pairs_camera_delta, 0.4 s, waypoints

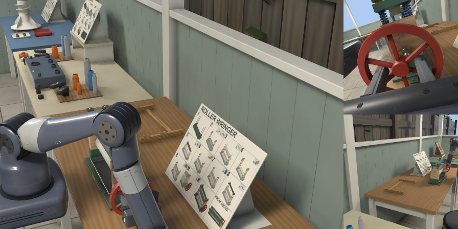R -126 254 1412, -39 -37 84, 92 -17 35, 49. Base. Camera 898, -1 -91 -41

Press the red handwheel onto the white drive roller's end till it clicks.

position x=+0 y=-2 z=+7 rotation rx=-0.1 ry=+0.0 rz=+0.0 grip=-39 | base forward=+0 left=+0 turn_left=+0.0
